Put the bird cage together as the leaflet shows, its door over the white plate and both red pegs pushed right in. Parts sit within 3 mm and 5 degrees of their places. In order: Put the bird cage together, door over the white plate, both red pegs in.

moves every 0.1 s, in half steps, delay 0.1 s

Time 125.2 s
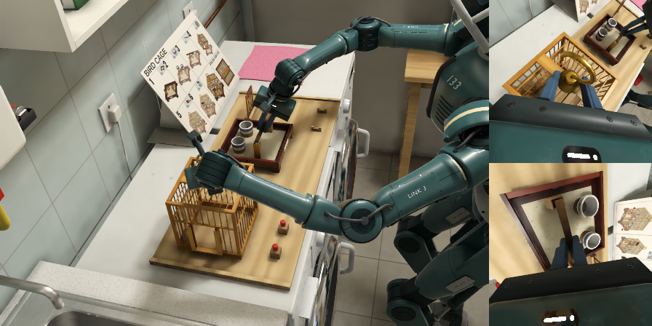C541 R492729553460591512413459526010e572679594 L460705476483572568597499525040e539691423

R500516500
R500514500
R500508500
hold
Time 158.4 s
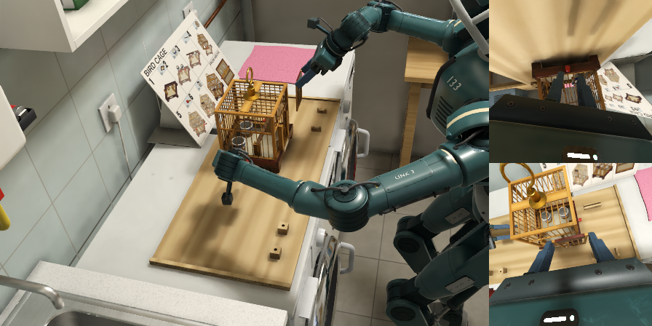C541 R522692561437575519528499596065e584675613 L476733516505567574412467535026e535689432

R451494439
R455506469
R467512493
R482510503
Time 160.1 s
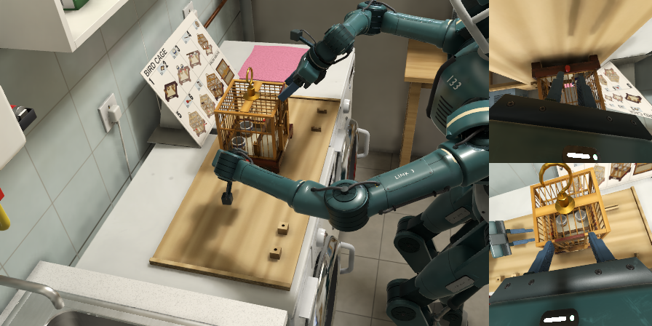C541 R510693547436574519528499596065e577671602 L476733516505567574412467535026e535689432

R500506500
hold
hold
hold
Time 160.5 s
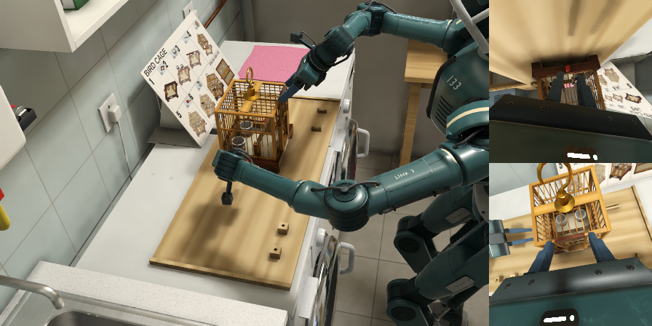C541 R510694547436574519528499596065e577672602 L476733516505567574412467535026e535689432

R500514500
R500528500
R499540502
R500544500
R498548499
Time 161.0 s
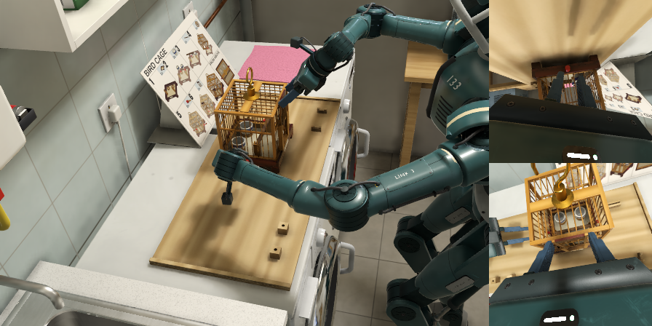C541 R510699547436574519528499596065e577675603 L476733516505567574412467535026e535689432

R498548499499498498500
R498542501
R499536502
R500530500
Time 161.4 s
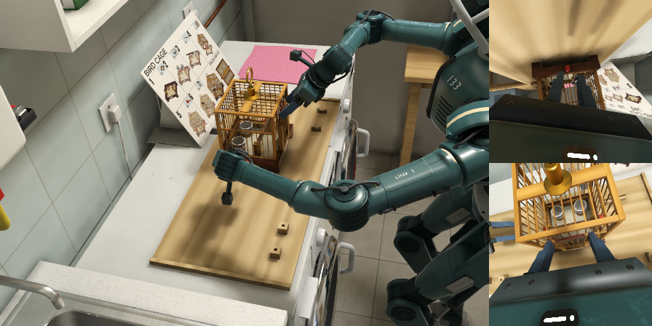C541 R510708547437575518527500596065e578680604 L476733516505567574412467535026e535689432

R500524500
R500514500
hold
hold
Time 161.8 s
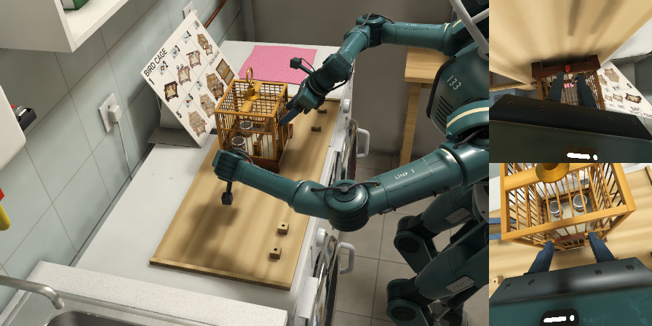C541 R510714547437575518527500596065e578682604 L476733516505567574412467535026e535689432

hold
R500500500500500500513
hold
hold
hold
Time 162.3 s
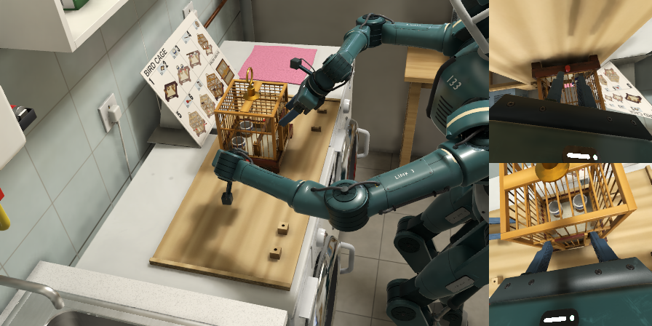C541 R510714547437575518527500596076e578682604 L476733516505567574412467535026e535689432

R507498498
R518492495
R539486488501498498500
R559484481501494498500
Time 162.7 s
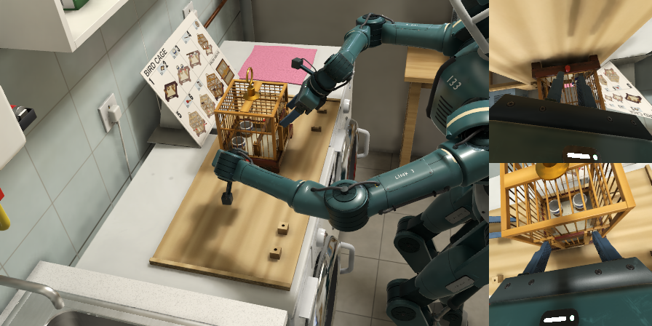C541 R511713547437575518527500596078e578682604 L476733516505567574412467535026e535689432

R564486478501492498500
R552492483501492498500
R532498490501492498500
R514502496
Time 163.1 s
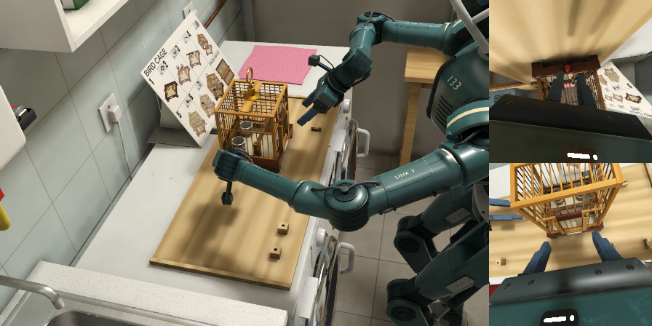C541 R523710543436576515522499597078e579681606 L477732516505567574412467535026e535689432

hold
hold
hold
hold
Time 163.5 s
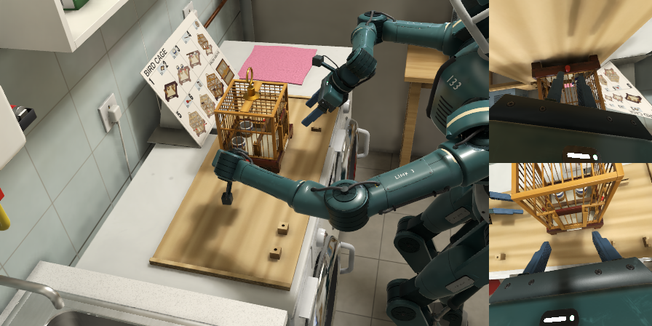C541 R525711542437576514520499598078e579682606 L476733516505567574412467535026e535689432

hold
hold
hold
hold
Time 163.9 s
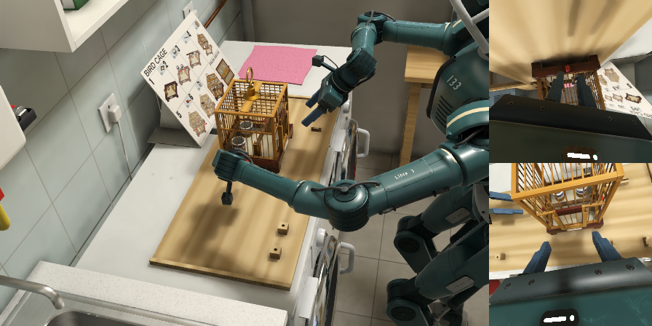C541 R525711542437576514520499598078e579682606 L476733516505567574412467535026e535689432

hold
hold
hold
hold
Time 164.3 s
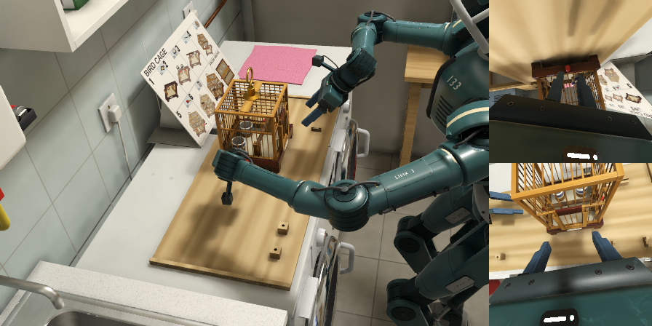C541 R525711542437576514520499598078e579682606 L476733516505567574412467535026e535689432

done
